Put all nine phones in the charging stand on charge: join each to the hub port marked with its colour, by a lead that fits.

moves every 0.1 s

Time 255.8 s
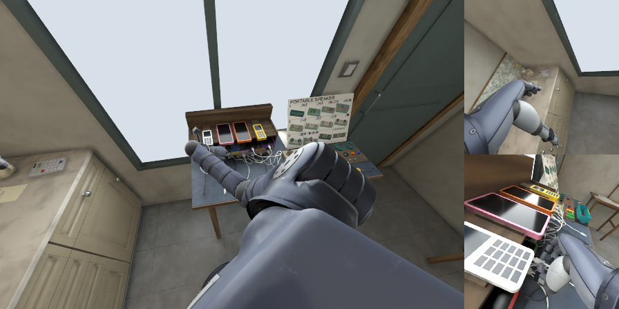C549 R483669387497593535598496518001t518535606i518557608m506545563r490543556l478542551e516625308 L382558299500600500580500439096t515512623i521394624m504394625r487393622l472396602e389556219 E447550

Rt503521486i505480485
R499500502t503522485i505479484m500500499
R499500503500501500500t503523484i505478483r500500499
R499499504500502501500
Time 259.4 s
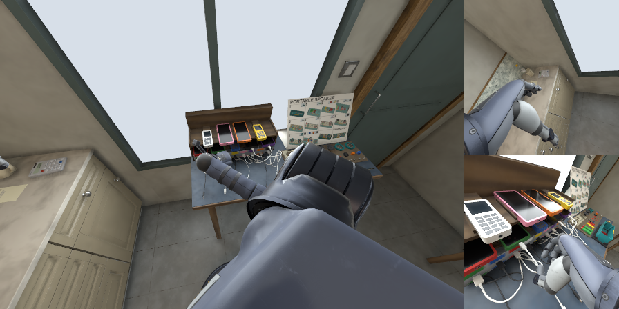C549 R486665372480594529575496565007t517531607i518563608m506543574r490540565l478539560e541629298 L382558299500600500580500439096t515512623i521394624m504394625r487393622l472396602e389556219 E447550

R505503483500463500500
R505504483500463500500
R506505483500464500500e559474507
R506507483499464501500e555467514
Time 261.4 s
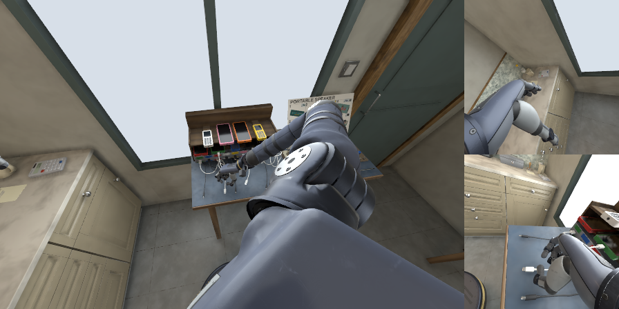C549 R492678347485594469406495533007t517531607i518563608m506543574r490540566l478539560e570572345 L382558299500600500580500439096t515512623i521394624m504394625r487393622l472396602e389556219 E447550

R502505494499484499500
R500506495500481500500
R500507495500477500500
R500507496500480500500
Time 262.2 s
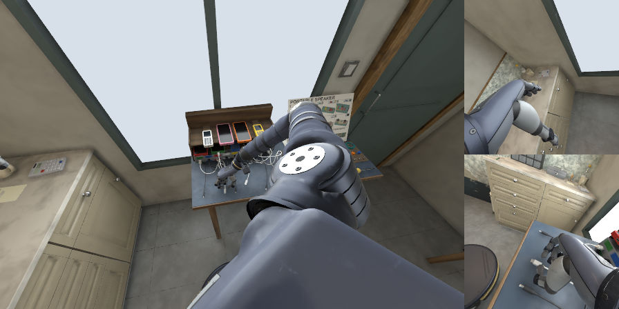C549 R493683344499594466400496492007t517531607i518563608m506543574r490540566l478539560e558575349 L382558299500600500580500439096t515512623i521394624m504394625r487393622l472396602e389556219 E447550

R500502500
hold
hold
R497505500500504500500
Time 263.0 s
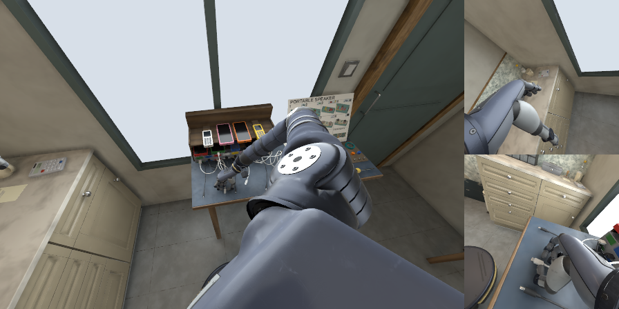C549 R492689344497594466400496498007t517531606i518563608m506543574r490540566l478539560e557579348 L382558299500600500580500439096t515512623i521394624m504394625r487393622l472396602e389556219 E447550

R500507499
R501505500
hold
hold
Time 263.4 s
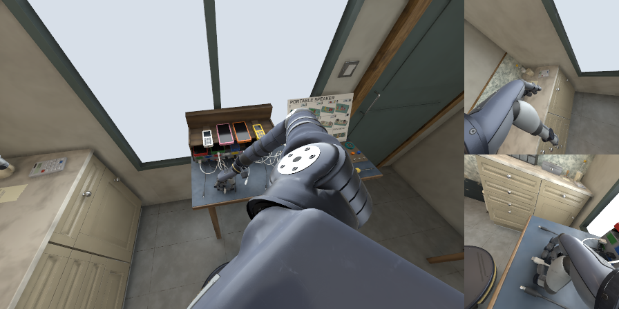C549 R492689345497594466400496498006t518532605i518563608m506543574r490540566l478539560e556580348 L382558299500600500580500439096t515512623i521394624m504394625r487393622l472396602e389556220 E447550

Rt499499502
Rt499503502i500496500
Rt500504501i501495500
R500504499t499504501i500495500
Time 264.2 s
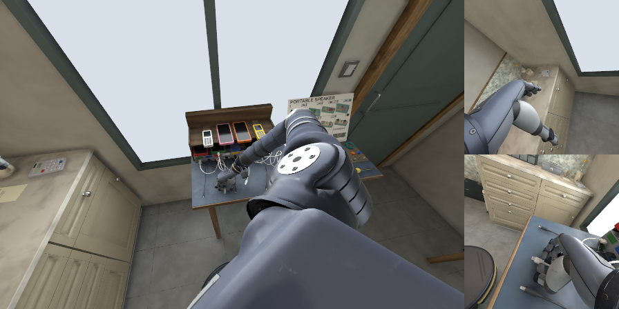C549 R492689344497594466400496498001t519534605i519557607m507543573r490540565l479539559e556580348 L382558299500600500580500439096t515512623i521394624m504394625r487393622l472396602e389556219 E447550

Rt500510496i502491495m500500497r500500497l501500497
R500502499t500510496i502489495m500500497r500500497
R500500500m500500497r500500497l501501497
R500499500m500500497r500500497
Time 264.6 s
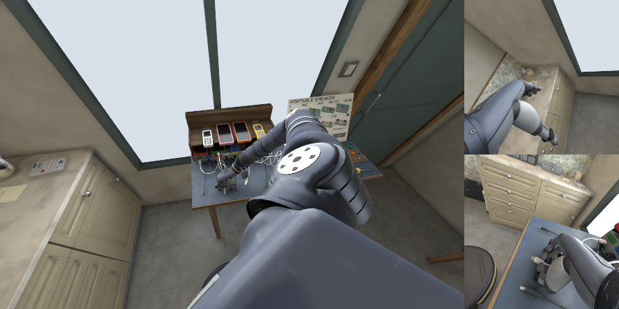C549 R492689344497594466400496498001t519535605i518557608m507543569r490540561l479540555e556580348 L382558299500600500580500439096t515512623i521394624m504394625r487393622l472396602e389556219 E447550

R500498499
R500497499t500507497i502493496m500500497r500501497l500500498
R501496500t500504498i501496497m500500497l500500498
R500495500m500500497r500501498l500500498
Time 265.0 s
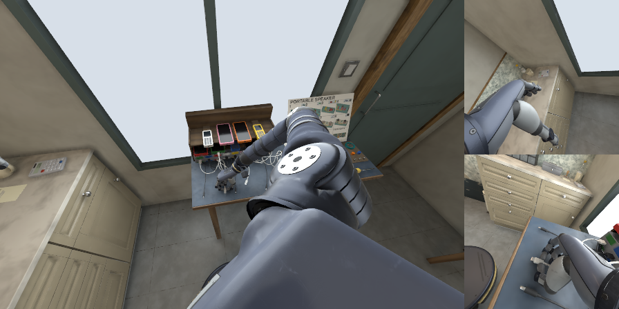C549 R492688344497594466400496498001t518535606i519557608m507543565r490541558l479540553e557579348 L382558299500600500580500439096t515512623i521394624m504394625r487393622l472396602e389556219 E447550

R500494500500501501500m500501498r500501498l500501498
R500492500500503500500
R500491500500506500500
R500489499500514501500m500501499r499502499l500501499
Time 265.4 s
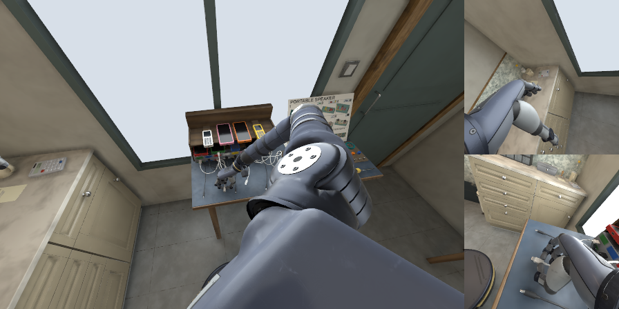C549 R492684344494594466400496506001t518535605i519557608m507544563r490542556l478541551e560576348 L382558299500600500580500439096t515512623i521394624m504394625r487393622l472396602e389556219 E447550

R501488499500522500500
R501490500500521500500
R500493501500517500500
R498495502500515500500
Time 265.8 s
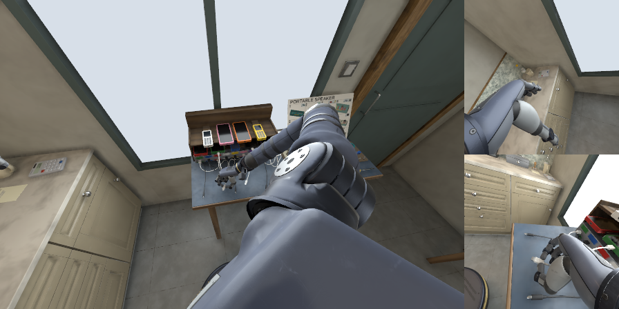C549 R491680345485594469406496535002t518535605i519557608m507545563r490543555l478542550e568574345 L382558299500600500580500439096t515512623i521394624m504394625r487393622l472396602e389556219 E447550

R497495501500514500500
R498495501500514500500
R497495503500514500500
R496495504500514500500
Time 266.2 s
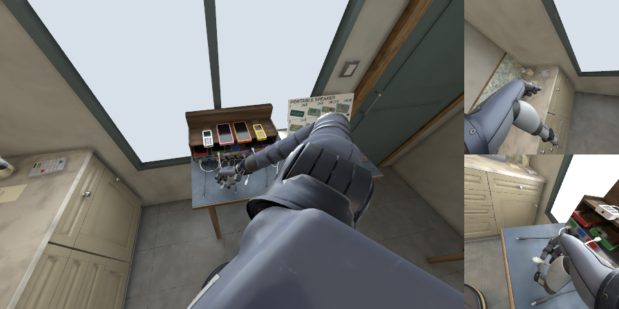C549 R490678346479594473416497554002t518535605i519557608m507545563r490543555l478542550e576578339 L382558299500600500580500439096t515512623i521394624m504394625r487393622l472396602e389556219 E447550

R496495504500515500500
R495495505501517500500e514518479
R491493508501523501500i501495497
R487491511501529501500
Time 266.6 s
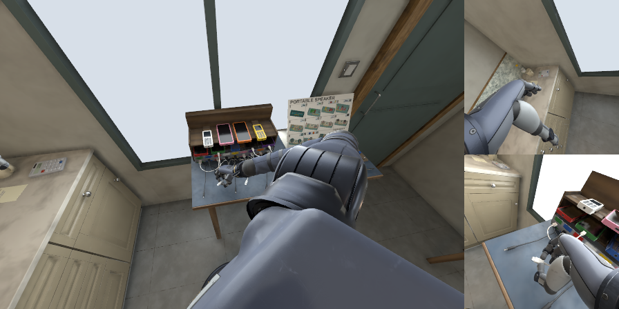C549 R487676349471594481437496577001t518535605i519557608m507545563r490543555l478542550e582587329 L382558299500600500580500439096t515512623i521394624m504394625r487393622l472396602e389556219 E447550

R487492512500532500500
R486492512500533500500t501506498i501494497
R485493511501533500500t501507497i501493496e482547467
R485495511501533500500t501508496i502492495e472545470
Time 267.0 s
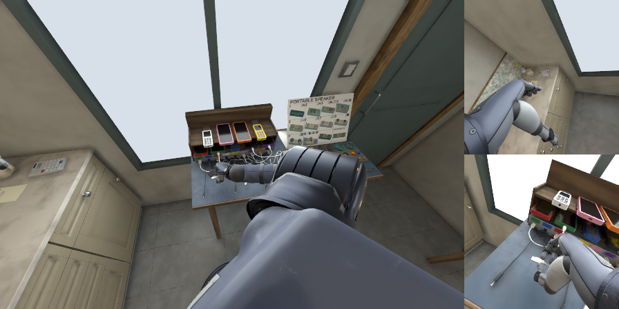C549 R481672355465594497482496598001t518535606i518557608m507545563r490543555l478542550e579605314 L382558299500600500580500439096t515512623i521394624m504394625r487393622l472396602e389556219 E447550

R485496510500532500500t501509495i502491495
R484496509500532500500t501510495i502490494
R484496510501532499500
R484496511501532499500t501511495i501488494e445529484
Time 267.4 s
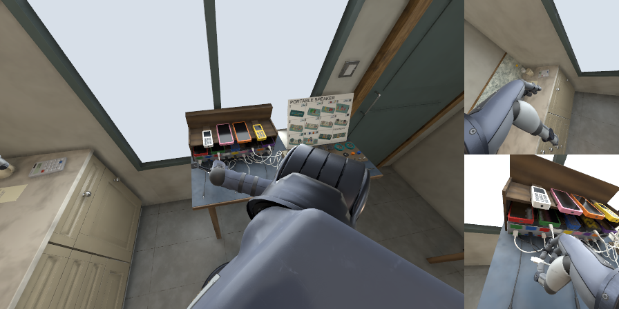C549 R476671359468594512525496597001t518535605i520557608m507545563r490543555l478542550e562623302 L382558299500600500580500439096t515512623i521394624m504394625r487393622l472396602e389556219 E447550

R483496511501533500500e442522490
R482496511500533500500
R481496511500532500500
R481497511500531500500e438502503
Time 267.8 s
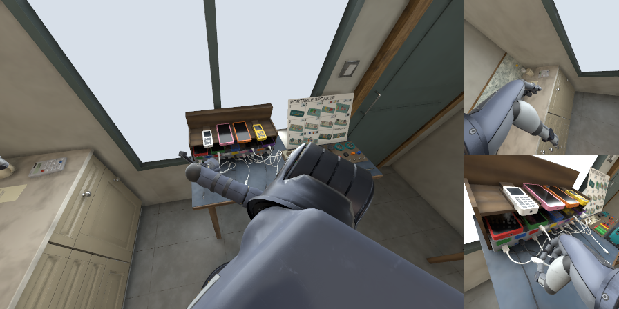C549 R471670365477594526569497573001t518535606i518557609m507545563r490543555l478542550e536630298 L382558299500600500580500439096t515512623i521394624m504394625r487393622l472396602e389556219 E447550

R482497511501531499500e441494510
R483497512501530499500e443489511
R485497510500527500500t501510494i502490494e449487509
R488498509500522500500t501509495i502492495
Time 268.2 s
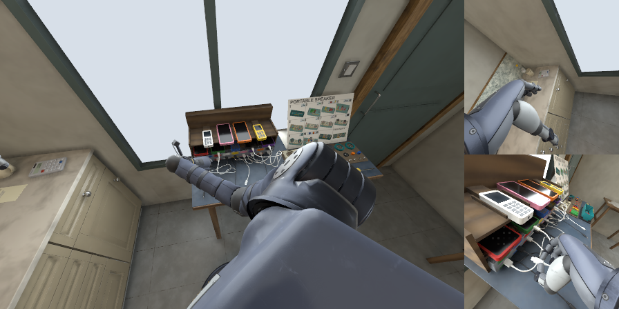C549 R464669370493594534595496531001t518535606i518557609m507545563r490543555l478542550e512626302 L382558299500600500580500439096t515512623i521394624m504394625r487393622l472396602e389556219 E447550

R491499508500516500500t501508496
R494499507500511500500t501505498i501495497
R497499507500506500500
R498499507500502500500
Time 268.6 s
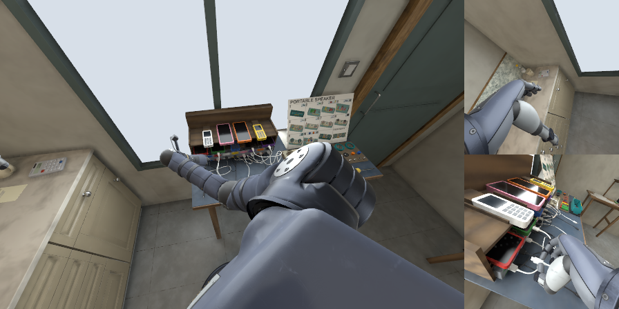C549 R461669374498594534598496517001t519535606i519557608m507545563r490543555l478542550e502621305 L382558299500600500580500439096t515512623i521394624m504394625r487393622l472396602e389556219 E447550

R499500506
R499500505
R499500503
hold
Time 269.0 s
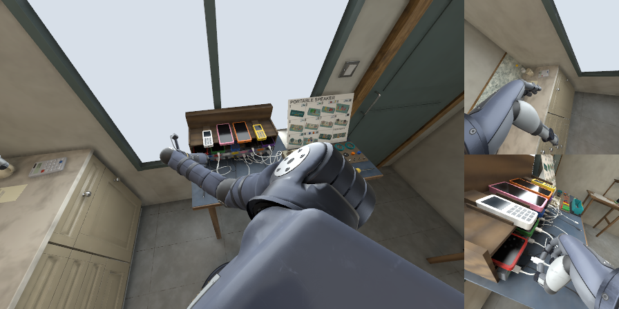C549 R461669375498594534598496517001t519534606i519557608m507545563r490543555l478542550e500620307 L382558299500600500580500439096t515512623i521394624m504394625r487393622l472396602e389556219 E447550

hold
R499499508499502500500
R498500514498504500500
R497500514t501506497
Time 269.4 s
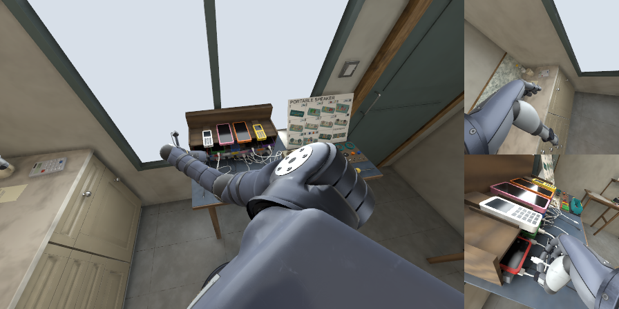C549 R460669379499594533599496514001t519535606i519557608m507545563r490543555l478542550e497617309 L382558299500600500580500439096t515512623i521394624m504394625r487393622l472396602e389556219 E447550

R498500509
R499499506
R500499503
R500499503
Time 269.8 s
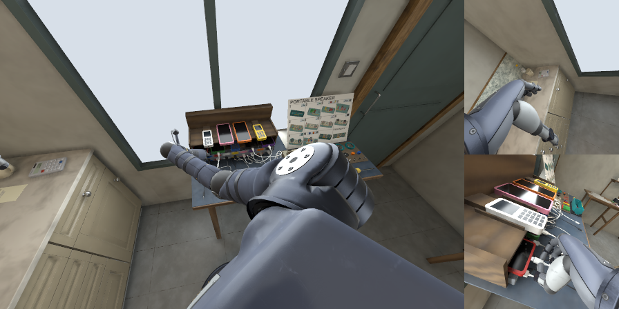C549 R460669382499595533599496514001t519535606i519557608m507545563r490543555l478542550e496615312 L382558299500600500580500439096t515512623i521394624m504394625r487393622l472396602e389556219 E447550

R499500504
R499500504
R499500504t501507497i501494496
R499500503t501508497i501492496
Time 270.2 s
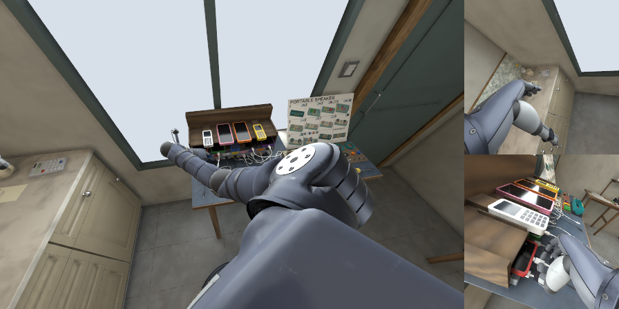C549 R459669383499594533599496513001t518535606i519557608m507545563r490543555l478542550e495614312 L382558299500600500580500439096t515512623i521394624m504394625r487393622l472396602e389556219 E447550

Rt501509496i501491495
Rt502510495i502490494
Rt502511494i502489494
Rt503514492i503486491r500500501l500500501
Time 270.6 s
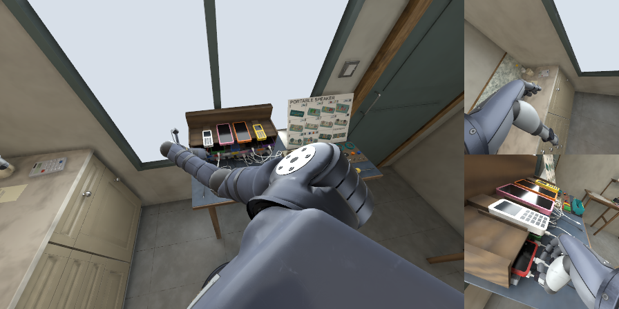C549 R459669383499594533599496513001t518535606i518557609m507545563r490543555l478542550e495614313 L382558299500600500580500439096t515512623i521394624m504394625r487393622l472396602e389556219 E447550

Rt503521486i504480485m500500501
Rt504524484i506478483
R500500502500501500500t504525483i506477482
R500499503m500500499r500500499
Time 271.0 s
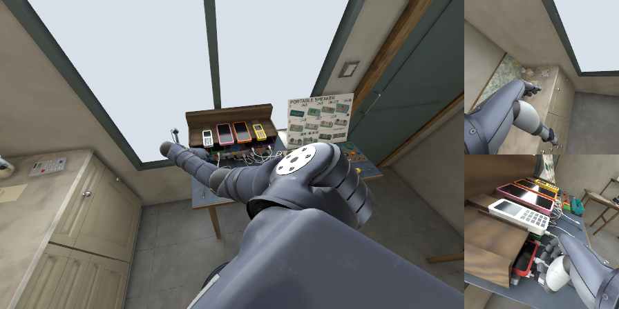C549 R459669383500595533599496513001t518535606i518557609m507545563r490543556l478542551e494614313 L382558299500600500580500439096t515512623i521394624m504394625r487393622l472396602e389556219 E447550

R500499504500502500500
R500499505
hold
R500499504
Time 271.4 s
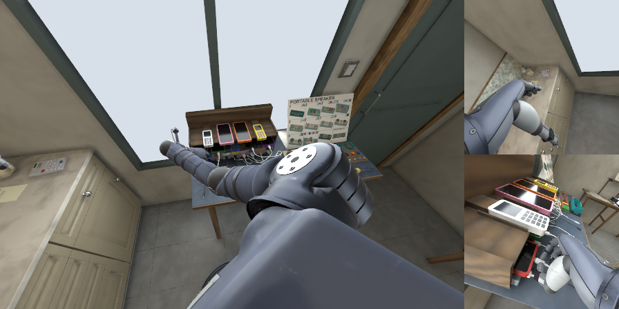C549 R459669384500595532599496511001t518535606i518557609m507545562r490543556l478542551e493612314 L382558299500600500580500439096t515512623i521394624m504394625r487393622l472396602e389556220 E447550

hold
hold
R500499504501501500500
R500498505
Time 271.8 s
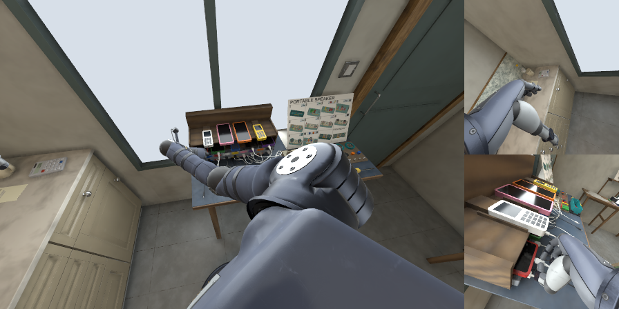C549 R459668384500594533599496510001t518535606i518557609m507545562r490543556l478542551e493612314 L382558299500600500580500439096t515512623i521394624m504394625r487393622l472396602e389556220 E447550

hold
R501499506500501500500
R501499507
R500500507500502500500
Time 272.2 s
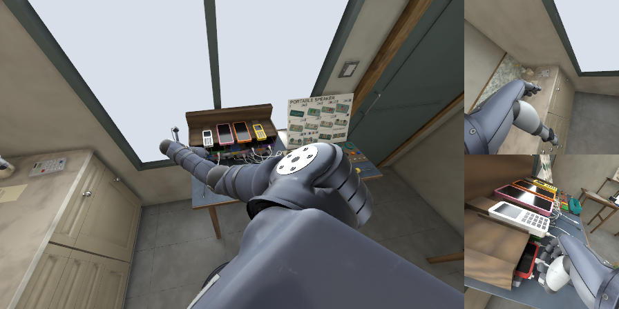C549 R459668385501595533600496509001t518535607i518557609m507545562r490543556l478542551e493611315 L382558299500600500580500439096t515512623i521394624m504394625r487393622l472396602e389556220 E447550

R500500506
R500500506
hold
hold
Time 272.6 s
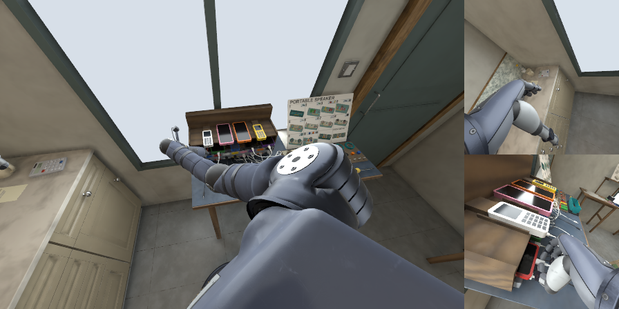C549 R459668385501595533600496508001t517536606i518557609m507545562r490543556l478542551e491610316 L382558299500600500580500439096t515512623i521394624m504394625r487393622l472396602e389556220 E447550

hold
R500500503t503513492i503486492
R500500502t501500500i500499500
R500500501t500498500i500501500
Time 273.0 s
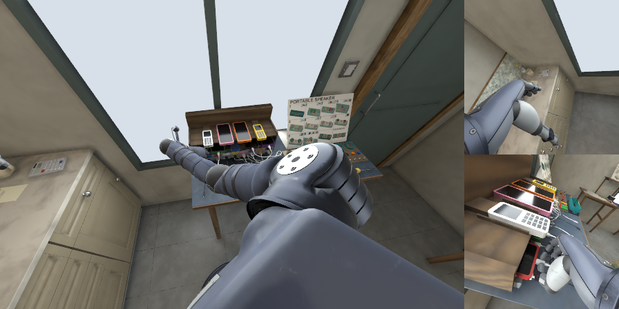C549 R459668385501594533600496508001t517535606i518557610m507545562r490543556l478542551e492611315 L382558299500600500580500439096t515512623i521394624m504394625r487393622l472396602e389556219 E447550

R500500499t500497500i500503500
R501498496t500496500i500505500
R501495494t500496500i499506499m500499503r500499502l500500501
R501495492t500498500i499504499m500499506r500497503l501498505
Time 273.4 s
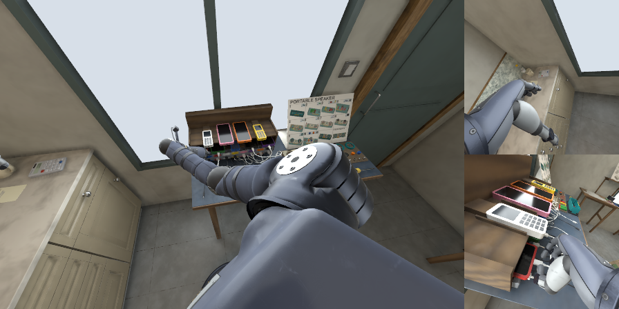C549 R460667383501594533600496508008t517531606i518563609m507544564r490542557l478542552e493612313 L382558299500600500580500439096t515512623i521394624m504394625r487393622l472396602e389556219 E447550

R502497490i499501499r500498506l501499503
R503497486500498500500i500500499m500500506r500499504l501498504
R503496483500493500500m500500506l501498503
R504497481500484500500r500500502l501499504
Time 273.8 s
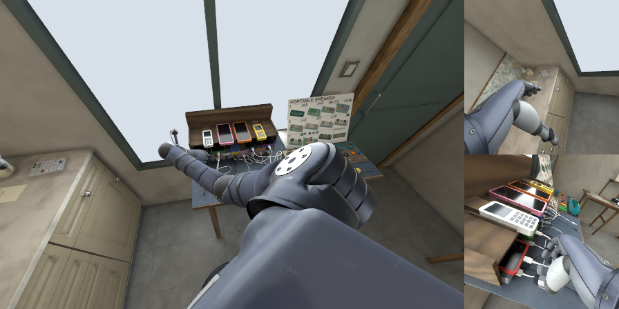C550 R461665376498594533599496516008t517531606i518564608m507544572r490540562l479539557e498618308 L382558299500600500580500439096t515512623i521394624m504394625r487393622l472396602e389556219 E447550

R505498481501475500500r500500502l500500502
R506499481501468500500i500499500r500500502e551522487
R506500482500465500500m500500501r500500502l500500501e556517492
R505502483500464500500r500500502e555512494
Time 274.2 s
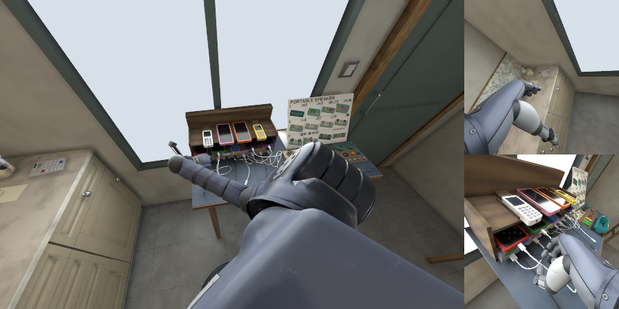C549 R462665368483594529579496561008t517531606i518563608m507544574r490540565l478539559e519627303 L382558299500600500580500439096t515512623i521394624m504394625r487393622l472396602e389556219 E447550

R504504483500464500500e555506497
R503505483500464500500r500500501e555499502
R503506483500464501500e554493506
R504507483500464501500e553488510
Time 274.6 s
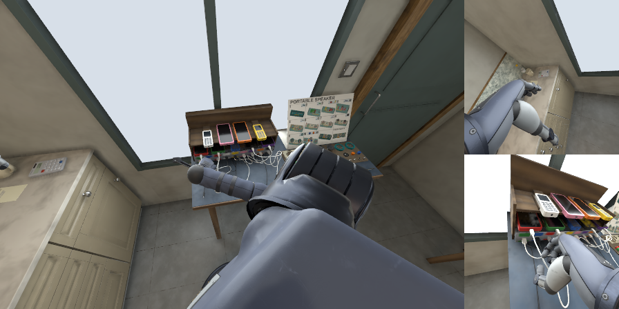C549 R463668360470594515535496594008t517531606i518563608m507544574r490540566l478539560e543627303 L382558299500600500580500439096t515512623i521394624m504394625r487393622l472396602e389556219 E447550

R504507483500465501500e549483514
R503508484499464501500e545478519
R503509486499464500500e539473524
R503509488500464500500e532469529
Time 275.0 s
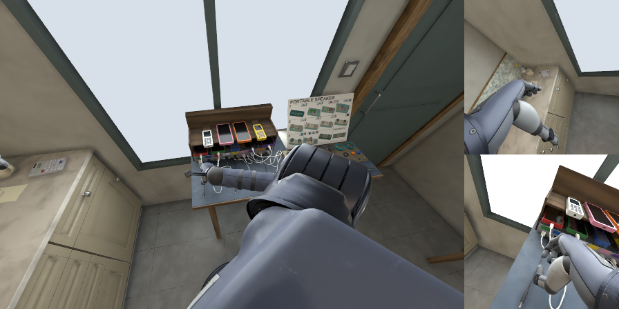C549 R464671352467594497480496598008t517531606i518563608m507544574r490540566l478539560e562618311 L382558299500600500580500439096t515512623i521394624m504394625r487393622l472396602e389556219 E447550

R502509489500464501500e524466533
R501509489499464501500e515463537
R501508491499465501500e505461540
R502508494499467501500
